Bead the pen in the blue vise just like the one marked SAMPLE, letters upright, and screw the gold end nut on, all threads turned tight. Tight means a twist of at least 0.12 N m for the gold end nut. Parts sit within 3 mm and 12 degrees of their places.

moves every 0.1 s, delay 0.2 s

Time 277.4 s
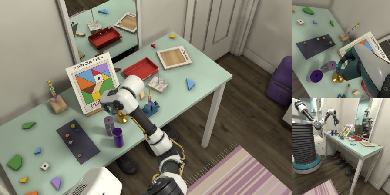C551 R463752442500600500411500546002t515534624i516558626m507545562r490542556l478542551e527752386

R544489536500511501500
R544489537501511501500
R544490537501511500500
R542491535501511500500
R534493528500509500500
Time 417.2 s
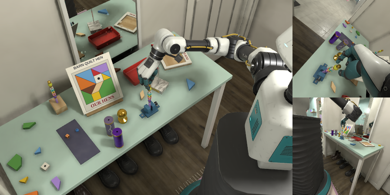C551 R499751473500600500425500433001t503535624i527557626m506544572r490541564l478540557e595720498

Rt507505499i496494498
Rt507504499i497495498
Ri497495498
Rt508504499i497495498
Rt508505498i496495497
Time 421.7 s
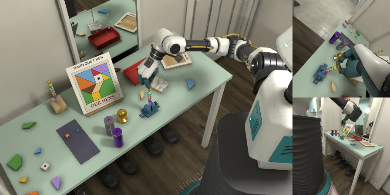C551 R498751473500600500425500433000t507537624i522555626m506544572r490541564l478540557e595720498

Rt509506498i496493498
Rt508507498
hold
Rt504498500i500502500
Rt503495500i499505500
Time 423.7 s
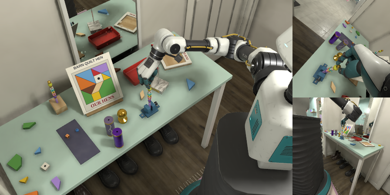C551 R498751473500600500425500433000t507537624i522555626m506544572r490541564l478540557e595720498

Rt508507498
Rt507508498
Rt504499500i499501500
Rt503496500i499504500
Rt502495500i499505500
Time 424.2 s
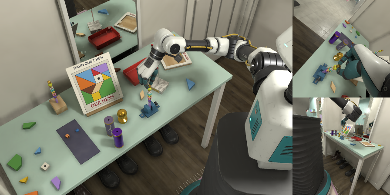C551 R498751473500600500425500433001t513534624i516558626m506544572r490541564l478540557e595720498

Rt499497500i502503500
Rt493499500i507501500
Rt488503500i510497500
Rt488506500i510495500
Rt494507499i505494499
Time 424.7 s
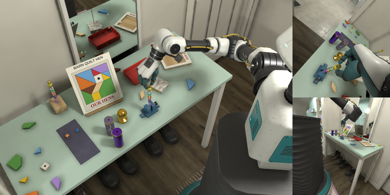C551 R498751473500600500425500433008t512530624i520562626m506544572r490541564l478540557e595720498

Rt502508499i500492499
Rt507509499i496491498
Rt507508499i495491498
Rt507504500i496495499
Rt507504499
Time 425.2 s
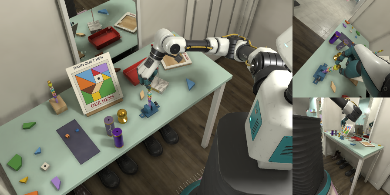C551 R498751473500600500425500433000t506539624i525553625m506544572r490541564l478540557e595720498

Rt508504499i497496498
Rt508505498i496495497
Rt509505498i496495497
Rt509506498i496494498
Ri497493498
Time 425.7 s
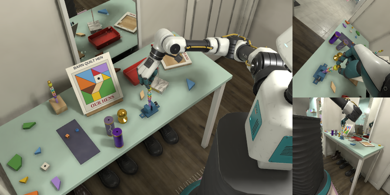C551 R498751473500600500425500433000t508536624i521556626m506544572r490541564l478540557e595720498

Rt508508498
hold
Rt504497500i499502500
Rt503495499i499505499
Rt501495499i500505499
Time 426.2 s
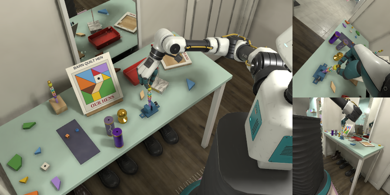C551 R498751473500600500425500433001t514535624i516558626m506544572r490541564l478540557e595720498

Rt495498500i504503500
Rt490501500i509499500
Rt488505500i511495500
Rt492507500i508493500
Rt498508500i502493500
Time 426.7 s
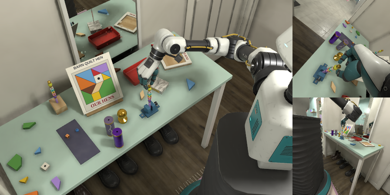C551 R498751473500600500425500433007t509531624i522562626m506544572r490541564l478540557e595720498

Rt505509499i497491498
Rt507509499i495491498
Rt507504499i496494498
hold
Rt507504499i496495498
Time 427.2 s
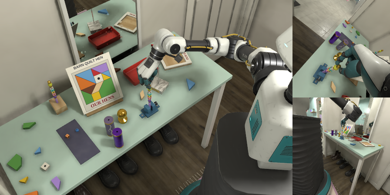C551 R498751473500600500425500433000t506539624i525554626m506544572r490541564l478540557e595720498

Rt508504499
Rt509505498i496495497
Rt509505498i496495497
Rt509506498i496494497
Rt508507498
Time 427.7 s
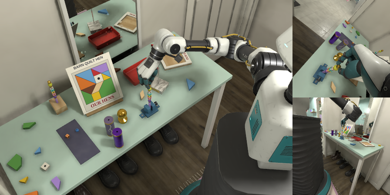C551 R498751473500600500425500433000t509536624i521556626m506544572r490541564l478540557e595720498

hold
Rt504499500i499501500
Rt503496500i499504500
Rt502495500i499505500
Rt497497500i502503500
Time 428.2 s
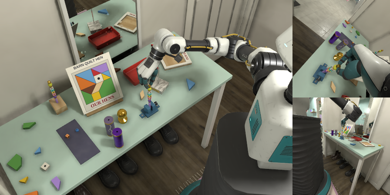C551 R498751473500600500425500433004t515533624i516559626m506544572r490541564l478540557e595720498

Rt491500500i507500500
Rt488504500i511496500
Rt489506500i510494500
Rt496507499i505494499
Rt502508499i498492499
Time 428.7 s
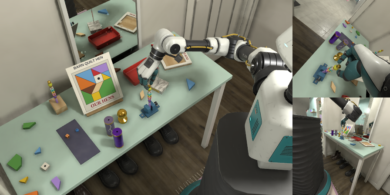C551 R498751473500600500425500433005t506532624i525560626m506544572r490541564l478540557e595720498

Rt507509499i495491498
Rt508506500
Rt507504500
Rt507504499i497496498
Rt507504499i496496498
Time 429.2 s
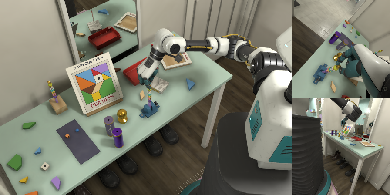C551 R498751473500600500425500433000t506538624i524554626m506544572r490541564l478540557e595720498

Rt508504498i495496497
Rt509505498
Rt509506498i496494498
Rt508507498i497493498
Rt508507498
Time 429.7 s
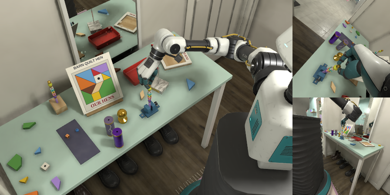C551 R498751473500600500425500433000t510535624i519557626m506544572r490541564l478540557e595720498

Rt504499500i498500500
Rt503497500i499503500
Rt502495500i499505500
Rt500496499i501504499
Rt494498500i506502500
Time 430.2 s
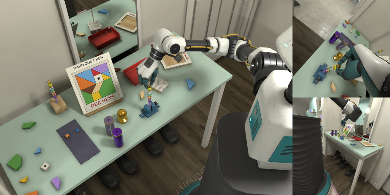C551 R498751473500600500425500433005t515532624i515560626m506544572r490541564l478540557e595720498

Rt489503500i510498500
Rt488506500i511495500
Rt493507500i507493500
Rt500508499i501493499
Rt506509499i496491498
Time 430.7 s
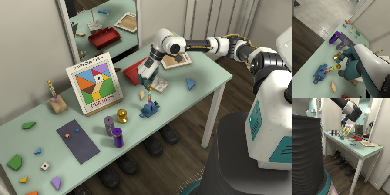C551 R498751473500600500425500433002t503534624i527558626m506544572r490541564l478540557e595720498

Rt507509499i494491498
Rt507504500i496495499
hold
Rt508504499i497496498
Rt508504498i496495497
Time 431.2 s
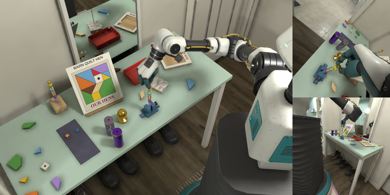C551 R498751473500600500425500433000t506538624i524554626m506544572r490541564l478540557e595720498

Rt509505498i496495497
Ri496494497
Rt509507498i497493498
hold
Rt507508497
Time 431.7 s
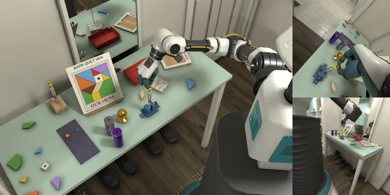C551 R498751473500600500425500433001t511535624i518557626m506544572r490541564l478540557e595720498

Rt504498500i499502500
Rt503495500i499505500
Rt502495500
Rt496497499i503503499
Rt490501500i508499500
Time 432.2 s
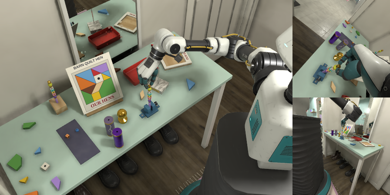C551 R499751473500600500425500433007t516531624i516561626m506544572r490541564l478540557e595720498

Rt488505500i511496500
Rt491507500i509494500
Rt497507500i503493499
Rt504508499i498492498
Rt507509499i495491498
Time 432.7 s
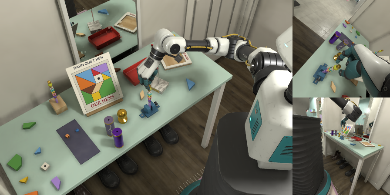C551 R498751473500600500425500433000t503536624i527557626m506544572r490541564l478540557e595720498

Rt508505500i496494499
hold
Rt507504499i497495498
Rt507504498i496495497
Rt509504498i496495497
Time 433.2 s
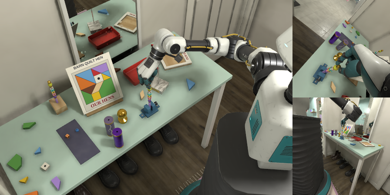C551 R498751473500600500425500433000t507538624i523554626m506544572r490541564l478540557e595720498

Rt509505498i496495497
Rt509506498i496494498
Rt508507498
hold
Rt504499500i499501500
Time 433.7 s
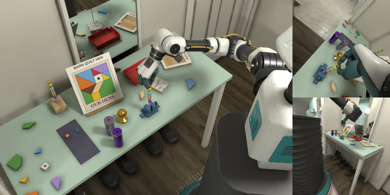C551 R498751473500600500425500433001t513534624i517558626m506544572r490541564l478540557e595720498

Rt503496500i499504500
Rt502495500i499505500
Rt498497499i501503499
Rt492499500i506501500
Rt488503500i510497500
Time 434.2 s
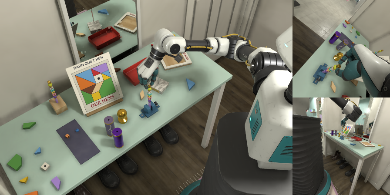C551 R498751473500600500425500433008t515530624i516562626m506544572r490541564l478540557e595720498

Rt489506500i511495500
Rt495507499i506493499
Rt502508499i500492499
Rt506509499i495491498
Rt507508499i495492498
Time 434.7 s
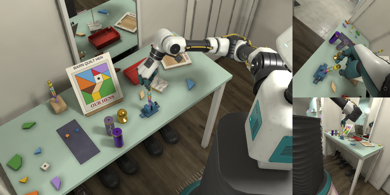C551 R498751473500600500425500433000t504537624i527555625m506544572r490541564l478540557e595720498

Rt506504500i496495499
Rt507504499
Ri497496498
Rt508504498i496495497
Rt509505498i496495497
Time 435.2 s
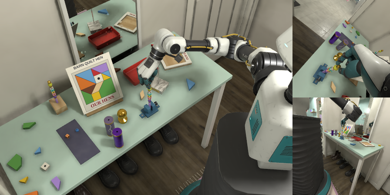C551 R498751473500600500425500433000t507537624i523555626m506544572r490541564l478540557e595720498

Rt509506498i496494497
Ri497493497
Rt508508498
hold
Rt504497500i499503500
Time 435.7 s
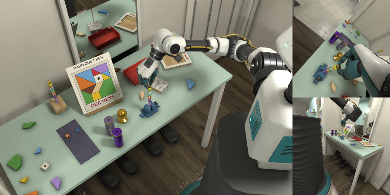C551 R498751473500600500425500433001t512535624i517558626m506544572r490541564l478540557e595720498

Rt503495500i499505500
Rt501495500
Rt495498500i504502500
R503502502t489502500i509499500
Rt487505500i511495500
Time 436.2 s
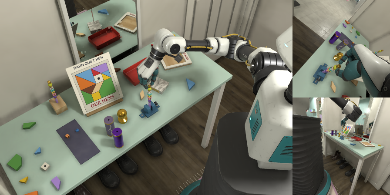C551 R498751473500600500425500433008t515530624i516562626m506544572r490541564l478540557e595720498

Rt492507500i508494500
Rt499507499i502493499
Rt505508499i497492498
Rt507509499i495491498
Rt507505500i496494499
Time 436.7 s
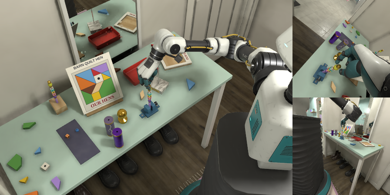C551 R498752473500600500425500433000t505538624i526554625m506544572r490541564l478540557e595720498

Ri497495499
Rt508504499i497495498
Rt508504498i496495497
Rt509505498
Rt509505498i496494498
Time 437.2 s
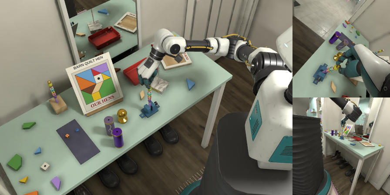C551 R498751473500600500425500433000t508537624i521556626m506544572r490541564l478540557e595720498

Rt509506498i497494498
Ri497493498
Rt508508497
Rt504499500i498501500
Rt503496500i499504500
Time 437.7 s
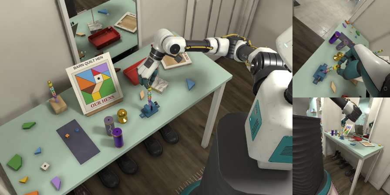C551 R498751473500600500425500433001t513534624i516558626m506544572r490541564l478540557e595720498

Rt502495500i500505500
Rt498497500i503503500
Rt492500500i508500500
Rt488504500i511496500
Rt489506500i510494500
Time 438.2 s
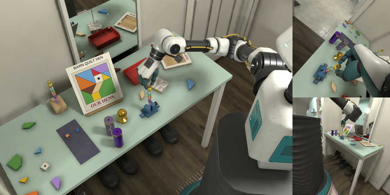C551 R498752473500600500425500433007t511530624i521562626m506544572r490541564l478540557e595720498

Rt495507500i504494499
Rt502508499i498492498
Rt507509499i495491498
Rt508506499i495494498
hold
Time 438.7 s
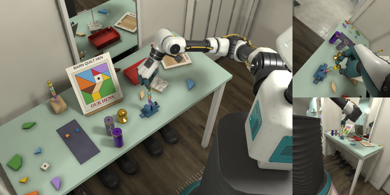C551 R498752473500600500425500433000t505539624i526554626m506544572r490541564l478540557e595720498

Rt507504499
Rt508504499i497495498
Rt508504499i496495498
Rt509505498
Rt509506498i496494498
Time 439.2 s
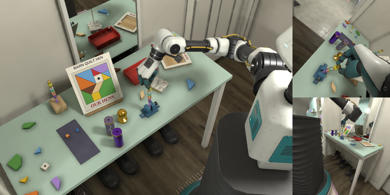C551 R498752473500600500425500433000t507537624i522556626m506544572r490541564l478540557e595720498

Rt509507497i497493497
hold
Rt505499500i498501500
Rt504497500i499503500
Rt503495500i499505500
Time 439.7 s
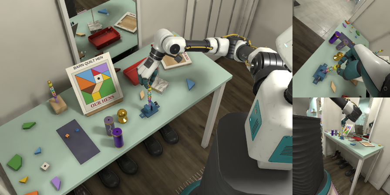C551 R498752473500600500425500433002t513534624i516558626m506544572r490541564l478540557e595720498

Rt500496500i501504500
Rt494498500i506502500
Rt489503500i510498500
Rt488506500i511494500
Rt493507500i507493500
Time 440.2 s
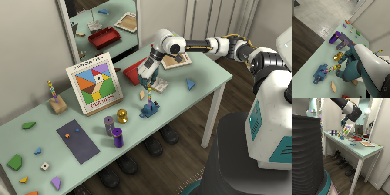C551 R498752473500600500425500433008t510530624i521562626m506544572r490541564l478540557e595720498

Rt500508500i501492499
Rt506509499i496491498
Rt507509499i494491498
Rt507504499i496495498
hold
